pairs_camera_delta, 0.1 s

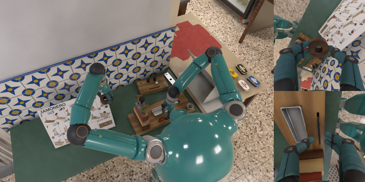R 193 159 1389, -11 65 75, 41 72 -56, 26, tips 0 -22 145, 12 21 147, -12 21 146. L -177 39 1129, 1 57 82, -85 -43 31, 45, tips 0 30 145, 12 -31 146, -12 -32 146. Base. Camera 1336, -1 -57 -82

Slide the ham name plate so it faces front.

R: position x=+0 y=-2 z=+0 rotation rx=+0.2 ry=-0.1 rz=+0.1 grip=-1 thumb thumb_x=+0 thumb_y=+0 thumb_z=+0 index index_x=+0 index_y=+0 index_z=+0 middle middle_x=+0 middle_y=+0 middle_z=+0 | L: position x=-2 y=+1 z=-4 rotation rx=-0.1 ry=-0.2 rz=+0.0 grip=-15 thumb thumb_x=+0 thumb_y=-25 thumb_z=-9 index index_x=+0 index_y=+21 index_z=-6 middle middle_x=+0 middle_y=+22 middle_z=-6 | base forward=+0 left=+0 turn_left=+0.0
